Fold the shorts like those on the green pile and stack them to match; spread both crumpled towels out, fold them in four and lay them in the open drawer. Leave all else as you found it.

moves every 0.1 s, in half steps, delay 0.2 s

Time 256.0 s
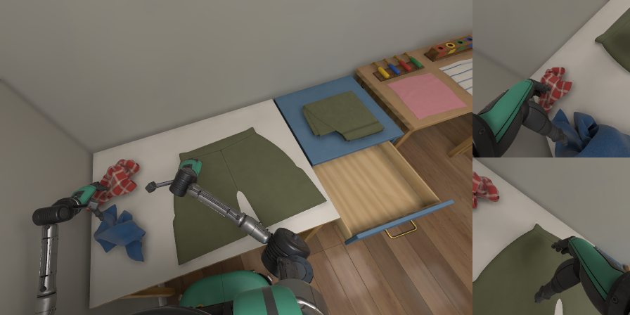C559 R442689343500600500481500598096t515488623i521606624m504606625r487607622l472604602e518653273 L358693323500600500519500402096t515512623i521394624m504394625r487393622l472396602e374660216

hold
R520488499501508498500
R552470501503522499500
R573456502506532499500
R578454501506534499500
R578454501504534498500
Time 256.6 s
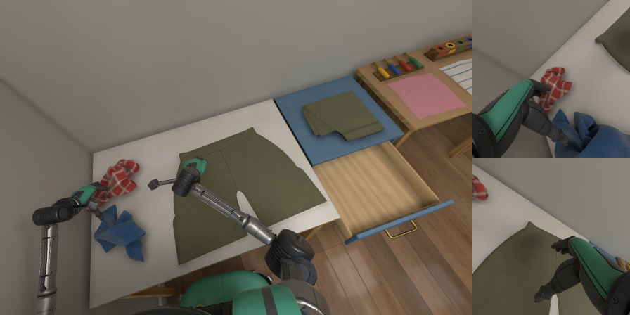C559 R449685343500600501492499600096t515488623i521606624m504606625r487607622l472604602e521653272 L358693323500600500519500402096t515512623i521394624m504394625r487393622l472396602e374660216

R578454501505534496500
R578454501505534496500
R578454501504534498500e529492500
R578456501504534498500e528490501
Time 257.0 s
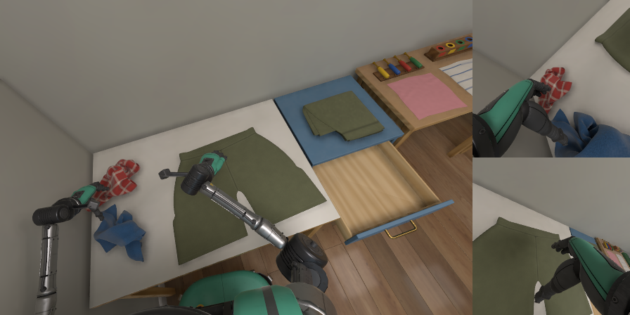C559 R466675343503600505516494598096t515488623i521606624m504606625r487607622l472604602e528653269 L358693323500600500519500402096t515512623i521394624m504394625r487393622l472396602e374660216

R578454501505534496500e525490502
R578454501505534496500
R578454501505534496500
R578456501504534498500
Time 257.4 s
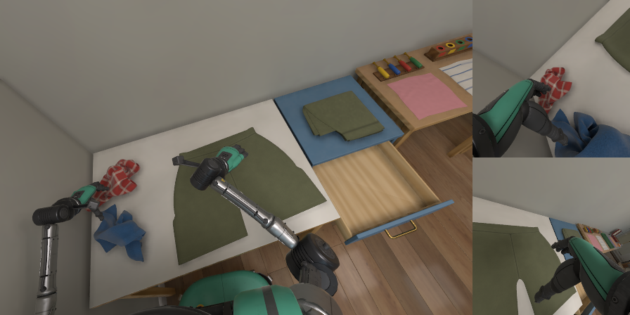C559 R482666343505600508540490591096t515488623i521606624m504606625r487607622l472604602e534651269 L358693323500600500519500402096t515512623i521394624m504394625r487393622l472396602e374660216

R578454501504534498500
R567456503505530496500e473520487
R557462504505526496500e432542472
R550470500502524497500e423540471
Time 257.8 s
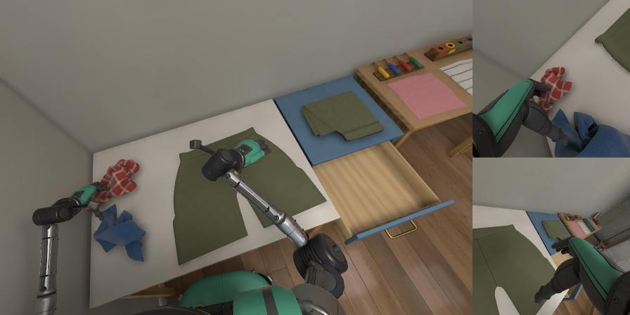C559 R499656343509599510561487578096t515488623i521606624m504606625r487607622l472604602e538650269 L358693323500600500519500402096t515512623i521394624m504394625r487393622l472396602e374660216

R556468498502526497500e431526481
R567462501504530498500e435516493
R559468501504524498500e452508500
R531484501502512497500e477502502
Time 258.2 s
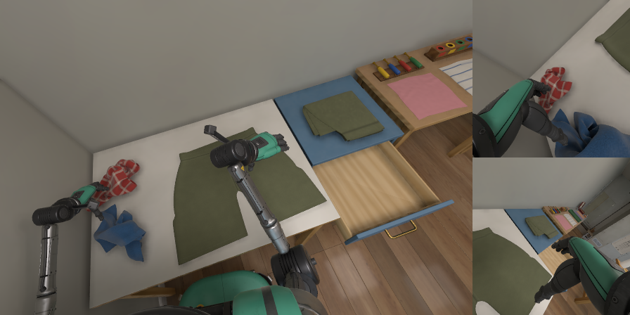C559 R511649343512599510575484565096t515488623i521606624m504606625r487607622l472604602e524657264 L358693323500600500519500402096t515512623i521394624m504394625r487393622l472396602e374660216

hold
hold
hold
hold
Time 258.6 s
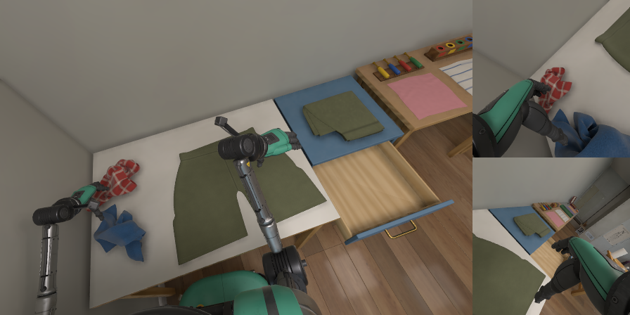C559 R517646343514599510580483558096t515488623i521606624m504606625r487607622l472604602e518658264 L358693323500600500519500402096t515512623i521394624m504394625r487393622l472396602e374660216

R531514489499498502500
R562530478498494503500
R577536474495494504500
R577536474496494502500
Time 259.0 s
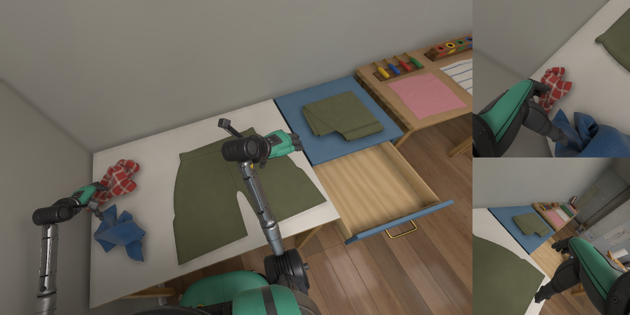C559 R521648342513599510579484559096t515488623i521606624m504606625r487607622l472604602e519658263 L357693323500600500519500402096t515512623i521394624m504394625r487393622l472396602e374660216

R574536475498494503500
R574536475498494503500
R573536476496494502500
R573536476496494502500
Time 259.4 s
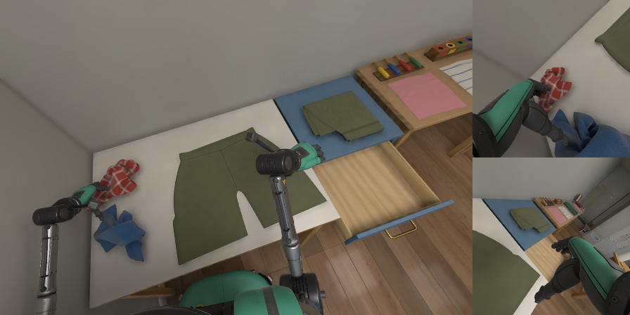C559 R537656336510599508576487563096t515488623i521606624m504606625r487607622l472604602e527662251 L358693323500600500519500402096t515512623i521394624m504394625r487393622l472396602e374660216

R574536475498494503500
R575536473498494503500
R574536475496494502500e526496453
R574536475496492502500
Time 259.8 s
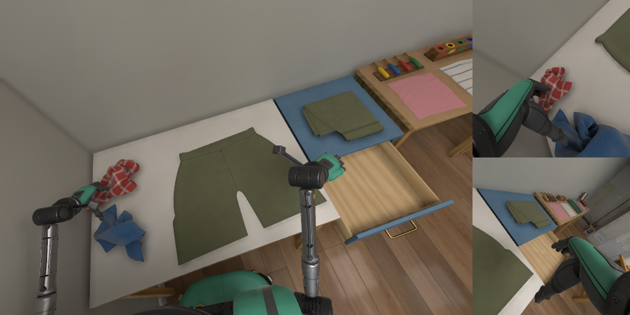C559 R553664330507600507573491567096t515488623i521606624m504606625r487607622l472604602e532663239 L358693323500600500519500402096t515512623i521394624m504394625r487393622l472396602e374660216

R574536475498492503500
R571536472498494503500
R561526459497496501500
R550516442497498501500
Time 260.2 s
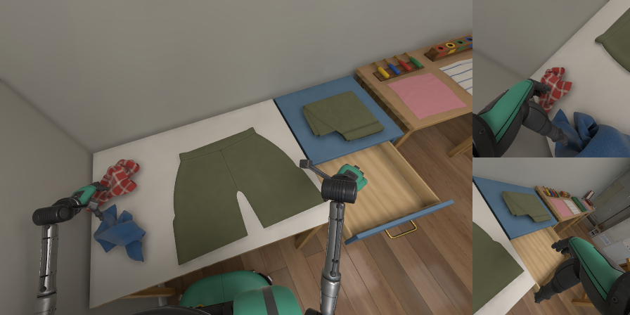C559 R569671325504600504570494572096t515488623i521606624m504606625r487607622l472604602e536662230 L358693323500600500519500402096t515512623i521394624m504394625r487393622l472396602e374660216

R546512434499498502500
R544512433499496502500
R543512435
R544514436497498501500e512480438
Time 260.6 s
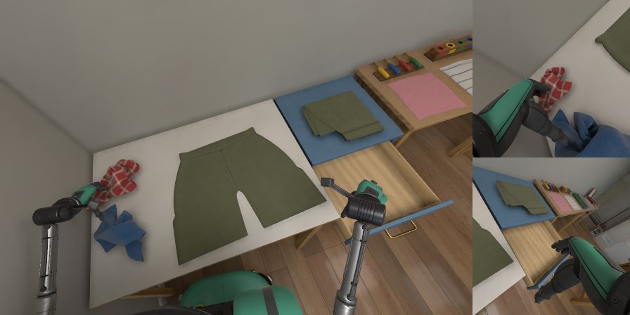C559 R580675312502600503568496573096t515488623i521606624m504606625r487607622l472604602e537661220 L358693323500600500519500402096t515512623i521394624m504394625r487393622l472396602e374660216

R546514434497496501500e523468432
R546514434e517468434
R546514434499498502500e516462436
R544514433498498503500e515462441
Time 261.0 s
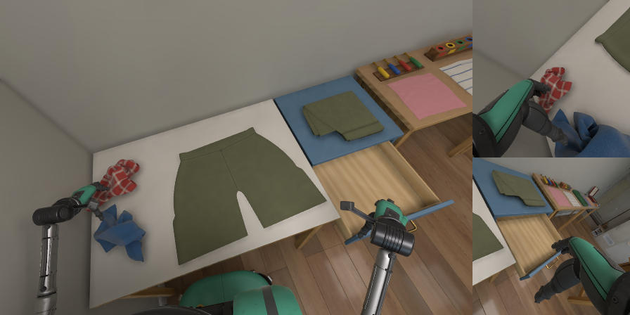C559 R589678298502600502566497575096t515488623i521606624m504606625r487607622l472604602e539657206 L358693323500600500519500402096t515512623i521394624m504394625r487393622l472396602e374660216

R543512435499496502500
R544514436497496501500
R546512434
R542510439499498502500
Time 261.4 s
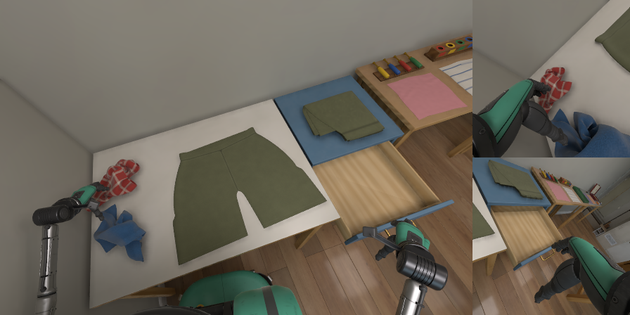C559 R598681284500600501564499577096t515488623i521606624m504606625r487607622l472604602e541649194 L358693323500600500519500402096t515512623i521394624m504394625r487393622l472396602e374660216

R525508462
hold
R500500500
hold
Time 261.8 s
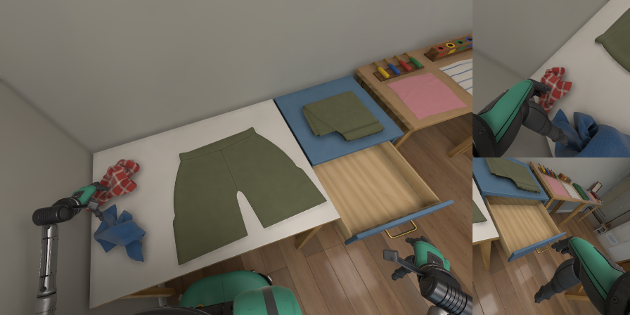C559 R605683274500600501563500578096t515488623i521606624m504606625r487607622l472604602e540646188 L358693322500600500519500402096t515512623i521394624m504394625r487393622l472396602e374660216

hold
hold
R479506522500484500500t500505501i500495501m500494500r500494500l500496502 L506500502500504500500t500495501i500505501m500506500r500506500l500504502
R456512545500468500500t500511501i500489501m500489500r500489500l500492504 L511500505500508500500t500489501i500511501m500511500r500511500l500508504
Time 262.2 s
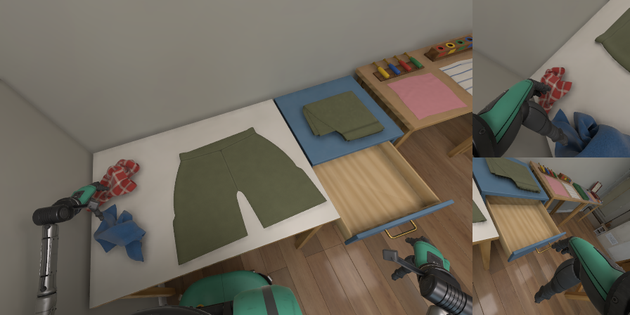C559 R605683274500600500563500578096t515488623i521606624m504606625r487607622l472604602e540646188 L358693323500600500519500402096t515512623i521394624m504394625r487393622l472396602e374660216

R447514556500462500500t500511501i500488501m500488500r500488500 L513502509500508500500t500489501i500512501m500512500r500512500
R447514556500462500500t500513500i500488500m500488500r500488500l500495502 L515502510500508500500t500488500i500512500m500512500r500512500l500505502
R445514555500462500500t500503500i500500499m500499500r500494500l501494503 L514502507500508500500t500497500i500500499m500501500r500506500l501506503
R446514553500462500500t500512500i500495500m500497500r500494500l501493503 L513502506500508500500t500488500i500505500m500503500r500506500l501507503
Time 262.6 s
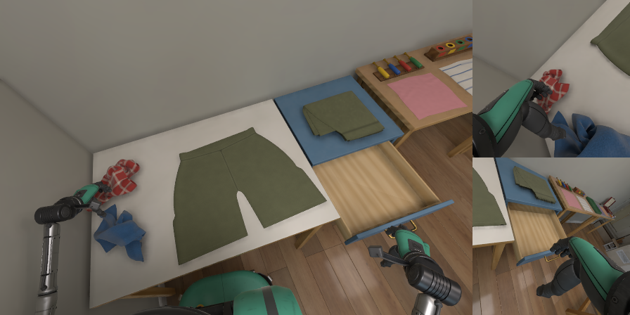C559 R596686283500600500545500590080t515499624i521593626m504595625r488595622l472597606e542645189 L360693324500600500515500401080t515501624i521407626m504406625r488405622l472403606e374660217

R447514551500462500500t500503500i500498500m500498500r500498500l500493502 L514502507500510500500t500497500i500502500m500502500r500502500l500507502
R448514554501462503500t500504500i500494500m500495500r500497500 L514500507500510500500t500496500i500506500m500505500r500504500
R448514554501462503500m500495500r500498500 L513500509500508500500m500505500r500502500
R448514554500462500500t500512499i500494500 L513502509500508500500t500486499i500507500
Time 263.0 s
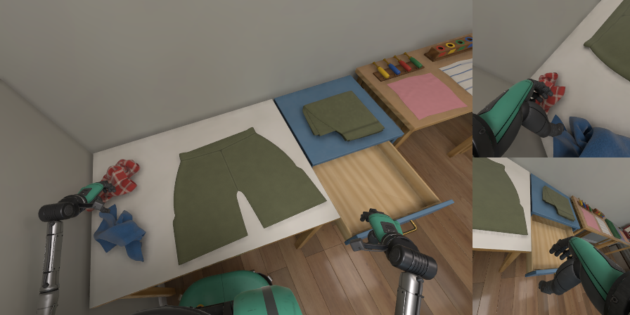C559 R585689295500600500517500598066t515508625i521588625m504590625r488588622l473588609e548645193 L363694325500600500508500400066t515492625i521412625m504410625r488412622l472412609e373659218

R446514553500462500500t501527496i500487499m500494499 L514502507500510500500t500499500i500501500
R446514553502462501500t500498500i500501500m500499500 L514502507500510500500t500503500i500499500
R448514554502462501500 L513502506500508500500
R448514554500464500500 L512502508500508500500
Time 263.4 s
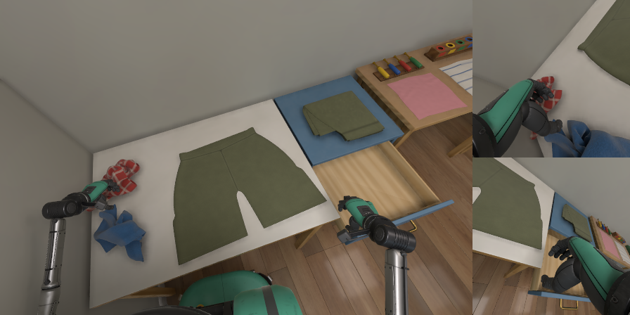C559 R574692307500600499489501599041t516525623i521578625m504584625r488586622l472588609e554645201 L366694327500600500501500400056t515487624i521416625m504414625r488414622l472412609e373659220

R446514553500464500500i500502500 L513500509501508498500
R445514550502462501500 L514502507501508498500
R437512530502462501500t500499500 L514504504500508500500
R427508509500462500500 L513506506500508500500
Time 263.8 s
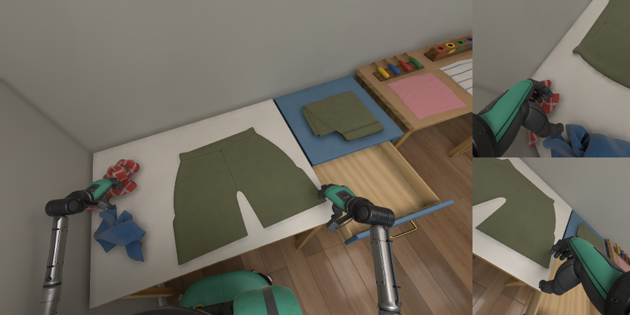C559 R562695318500600499462501592061t515509624i521585625m504585625r488586622l472588609e560645213 L369694329500600500495500400062t515492624i521415625m504414625r488414622l472412609e373659221

R420508498500462500500 L511506505500506500500
R420508495502462501500 L511504505500506500500
R420508498501462503500 L511504505500506500500
R420508498499462502500 L511506505500506500500
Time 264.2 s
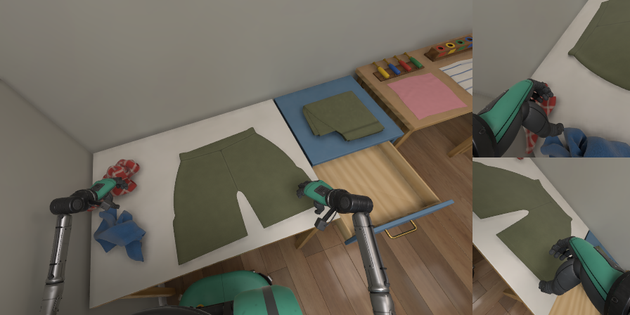C559 R547697321501600500437501578062t515509624i521585625m504585625r488586622l472588609e562645220 L372696330500600500490500401062t515492624i521415625m504414625r488414622l472412609e373659223

R422508499500462500500 L511508505500506500500
R420508498500462500500 L513506506500506500500
R420508498501462503500 L514506504500506500500
R420508498501462503500 L512506503500506500500
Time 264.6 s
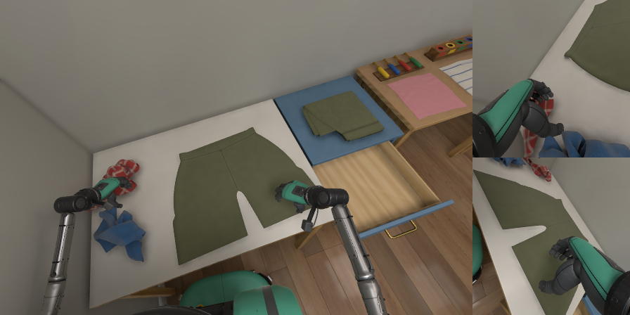C559 R530699321501600500418501557062t515509624i521585625m504585625r488586622l472588609e563646226 L374697331500600500485500401062t515492624i521415625m504414625r488414622l472412609e374658224

R422508499499462502500 L511506505500506500500
R422508499500462500500 L511506505500508500500
R420508498500462500500 L511506505501508498500
R420508498499462502500 L511504505501506498500
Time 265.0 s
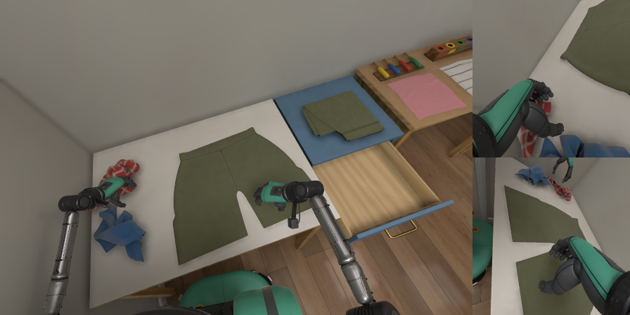C559 R512701321500600500405501531062t515509624i521585625m504585625r488586622l472588609e561648235 L377698332500600500480500402062t515492624i521415625m504414625r488414622l472412609e374658225

R420508498501462503500 L513504506500506500500
R420508498502464501500 L511506505500506500500
R420508498500464500500 L511506505500506500500
R422508499500462500500 L511506505500506500500
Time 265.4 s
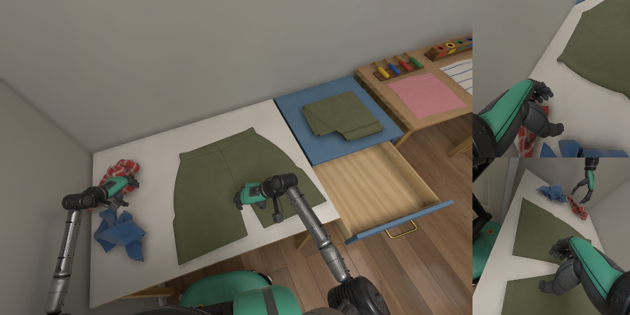C559 R495703320500600500400500503062t515509624i521585625m504585625r488586622l472588609e554651246 L380699333500600500475500403062t515492624i521415625m504414625r488414622l472412609e374658226

R422508499500462500500 L511506505500506500500
R420508498500462500500 L511506505500506500500
R420508498501462503500 L511506505500506500500
R426508499501464503500 L512506503500506500500
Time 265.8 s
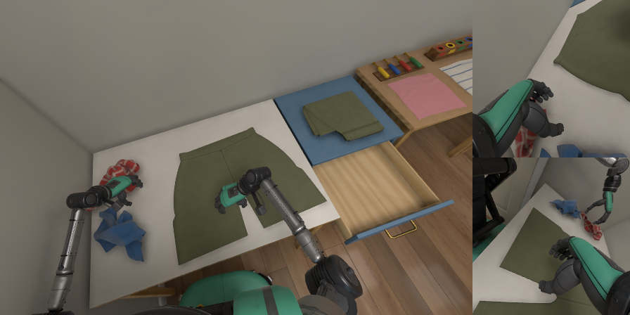C559 R478705320501600500403501476062t515509624i521585625m504585625r488586622l472588609e544653257 L382701334500600500471500404062t515492624i521415625m504414625r488414622l472412609e375658227

R453504498500478500500 L508502503
R484500499
hold
hold
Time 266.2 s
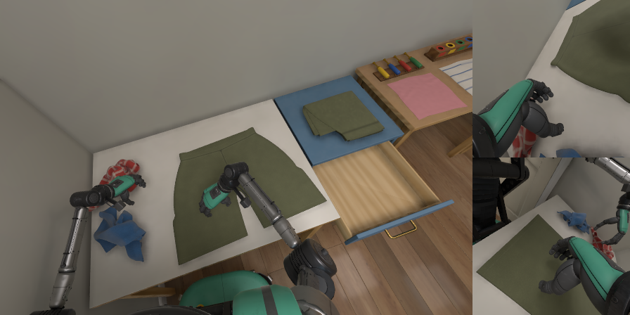C559 R466707320501600500410501456062t515509624i521585625m504585625r488586622l472588609e533654266 L384702335500600500468500405062t515492624i521415625m504414625r488414622l472412609e375658229

hold
hold
B501494496
B504484490
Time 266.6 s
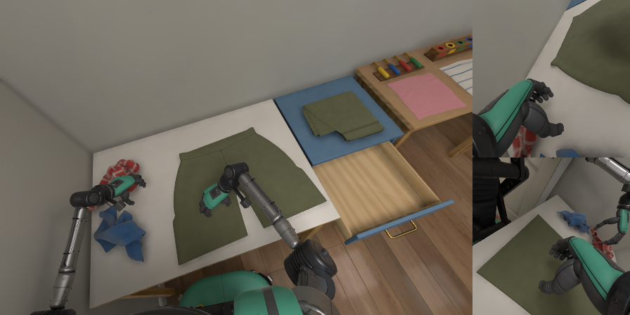C559 R466707320500600500410500456062t515509624i521585625m504585625r488586622l472588609e532654266 L384702335500600500468500405062t515492624i521415625m504414625r488414622l472412609e375658229

L504500501 B507472484
B509462478
B511452472
B512445467
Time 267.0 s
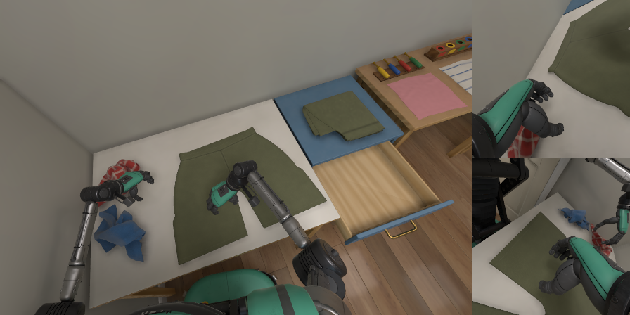C559 R476706323501600500409501459062t515509624i521585625m504585625r488586622l472588609e539654267 L394702340501600500465500406062t515492624i521415625m504414625r488414622l472412609e381658233

B513439463
B514436461
B514435461
B514437462
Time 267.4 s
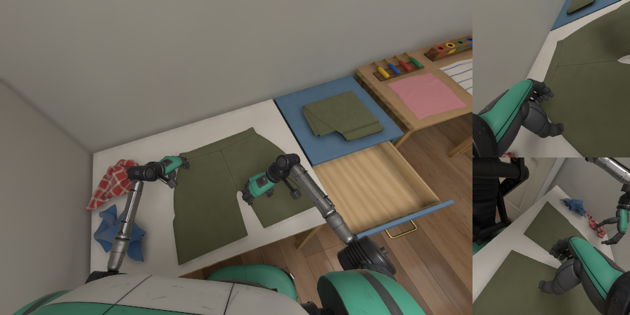C559 R510707331501600500405500469062t515509624i521585625m504585625r488586622l472588609e565654268 L431702356500600500455500410062t515492624i521415625m504414625r488414622l472412609e405658250

B513440464
B512445467
B510452472
B509462477
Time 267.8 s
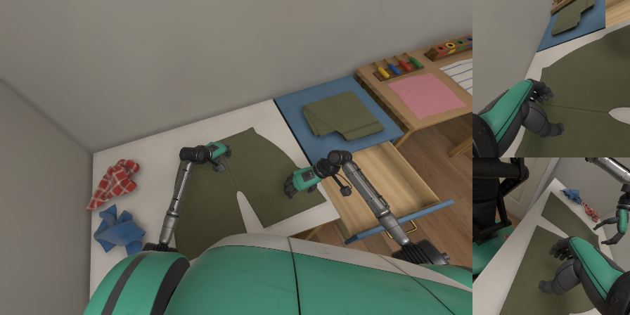C559 R549707335500600500402500480062t515509624i521585625m504585625r488586622l472588609e596654266 L473702369500600500446500416062t515492624i521415625m504414625r488414622l472412609e435658266

B507472483
B504483489
hold
hold
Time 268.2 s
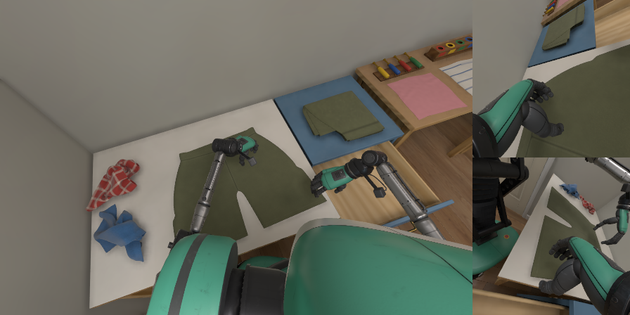C559 R571707335500600500401500486062t515509624i521585625m504585625r488586622l472588609e616654263 L497702373499600500441500420062t515492624i521415625m504414625r488414622l472412609e454658275

hold
hold
hold
hold
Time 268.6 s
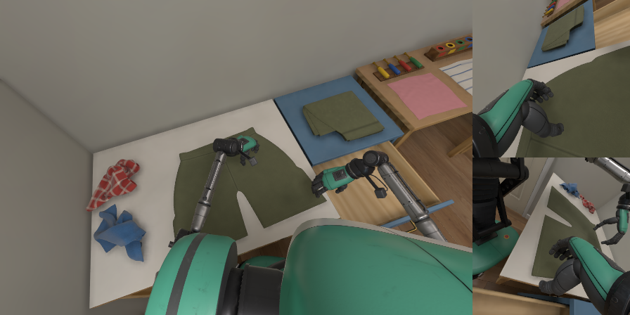C559 R570707334501600500401500486062t515509624i521585625m504585625r488586622l472588609e617654262 L496702373500600500440500420062t515492624i521415625m504414625r488414622l472412609e456658275

hold
hold
hold
hold
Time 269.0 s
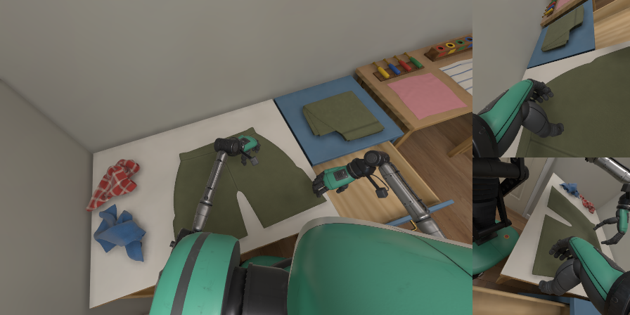C559 R571707334500600500401500486062t515509624i521585625m504585625r488586622l472588609e617654262 L498702373500600500440500420062t515492624i521415625m504414625r488414622l472412609e456658275

R500498500 L500498500
Re503510499 Le497510501
Re506518502 Le496520502
Re509526501 L500500500e495528504
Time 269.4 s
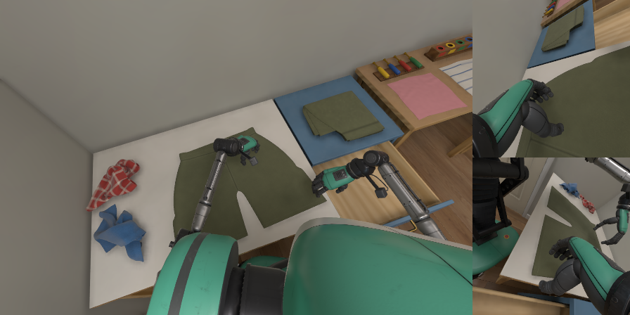C559 R571707334500600500401500486062t515509624i521585625m504585625r488586622l472588609e617654262 L497702373500600500440500420062t515492624i521415625m504414625r488414622l472412609e456658275

Re508528503 Le494530506
R500496500e508532503 L500496500e494532506
Re509536504 Le495536508
R502496501e510538507 L500496500e493538510
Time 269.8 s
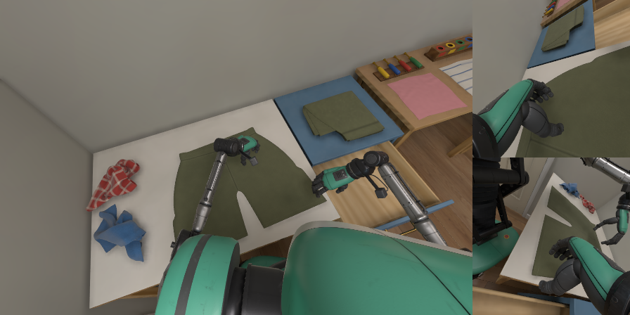C559 R570707334500600500401500486062t515509624i521585625m504585625r488586622l472588609e619658263 L497702373500600500440500420062t515492624i521415625m504414625r488414622l472412609e455663276

Re509538508 Le495540511
Re509538508 Le495538511
Re509538508 Le494538513
Re508538510 Le496538514
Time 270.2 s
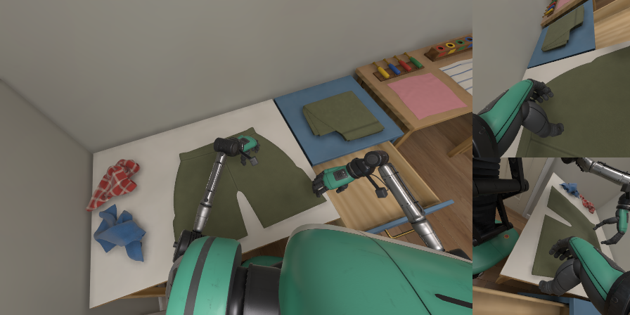C559 R571707334500600500401500486062t515509624i521585625m504585625r488586622l472588609e621666264 L497702373500600500440500420062t515492624i521415625m504414625r488414622l472412609e454671278

R500500500e506534509 Le496534514
Re506530509 L500500500e497530512
Re504524508 Le498524511
R500500500e503520507 Le499520509
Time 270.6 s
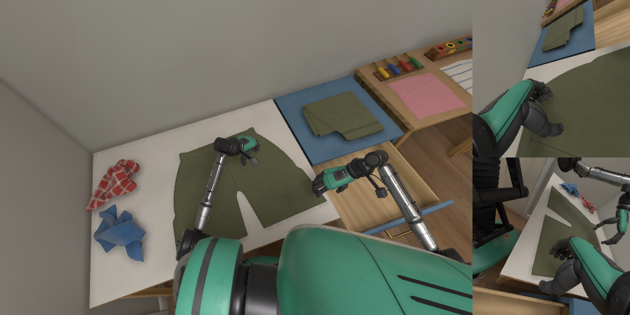C559 R571707334500600500401500486062t515509624i521585625m504585625r488586622l472588609e622674265 L497702373500600500440500420062t515492624i521415625m504414625r488414622l472412609e453679280

R500500500e501514506
L501502498
hold
hold
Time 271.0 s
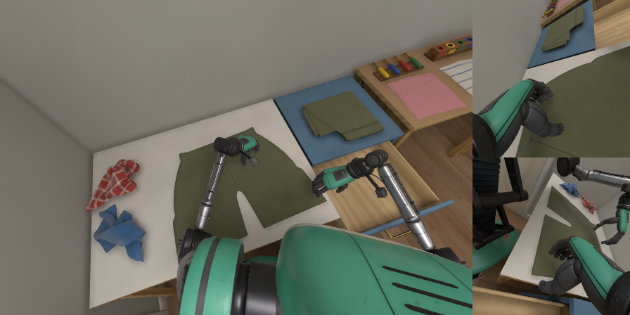C559 R571707334500600500401500486062t515509624i521585625m504585625r488586622l472588609e623679267 L497702373500600500440500420062t515492624i521415625m504414625r488414622l472412609e453684282

L500502500
hold
hold
R490510501500496500500 L509514534500502500500
R480518501500492500500 L516528570500504500500
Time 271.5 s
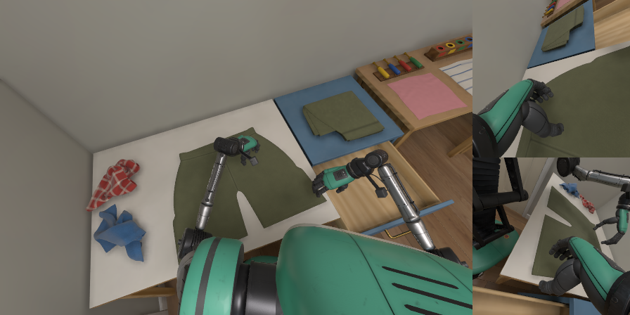C559 R571707334500600500401500486062t515509624i521585625m504585625r488586622l472588609e623679267 L497702373500600500440500420062t515492624i521415625m504414625r488414622l472412609e453684282

R475522505500490500500 L519534587500504500500
R475522505500492500500 L519534587
R476522503500492500500 L521532585502502501500
R477522502502490501500 L522532584503504499500
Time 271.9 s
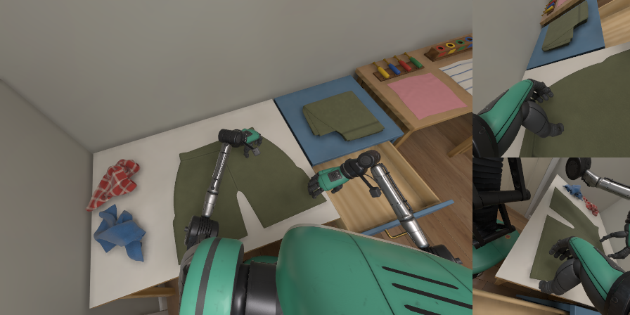C559 R567710335501600500402500481062t515509624i521585625m504585625r488586622l472588609e621679269 L501707387500600499438499421062t515492624i521415625m504414625r488414622l472412609e458680291

R477520502502490501500 L521532585503504499500
R477524502500492500500 L518536581503504499500
R486538500500494500500 L512544551
R496550499 L505552518
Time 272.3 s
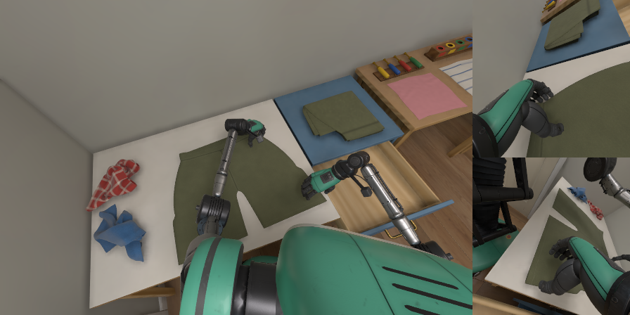C559 R562715336500600500403500474062t515509624i521585625m504585625r488586622l472588609e618680271 L505714405500600499436499423062t515492624i521415625m504414625r488414622l472412609e468671305

R499536497 L500538500
hold
L498500499500500500500
hold
